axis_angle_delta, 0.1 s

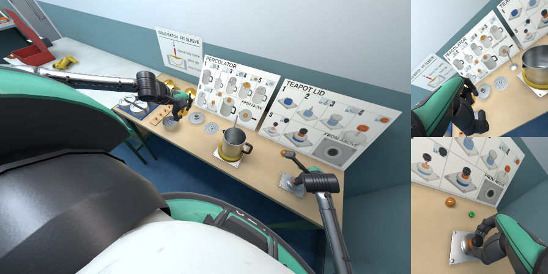R 416 -201 864, 1 2 -100, 87 -50 0, 23, tips 14 27 124, 23 66 125, 6 65 125, -10 43 56, -22 42 51. L 372 327 1013, 2 0 -100, -100 0 -2, 20, tips 16 -22 107, 17 -71 107, 6 -44 74, -10 -40 66, -22 -39 60. Base. Head 31 54. Camera 69 38 1432, 49 30 -82, 51 -86 -1

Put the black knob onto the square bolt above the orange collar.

right position: 0.0 0.1 -0.3; rotation: -0.05 0.01 -1.00 15.0; gripper: 0.9; thumb: 0.1 1.0 -0.2; index: -0.1 -0.4 -0.1; middle: 0.0 -0.5 -0.2; ring: 0.0 0.0 0.0; little: 0.1 -0.1 0.1
left position: 0.1 0.0 0.0; gripper: 2.1; thumb: 0.0 0.0 0.0; index: -0.1 0.0 0.0; middle: 0.0 0.0 0.0; little: 0.0 0.0 0.0
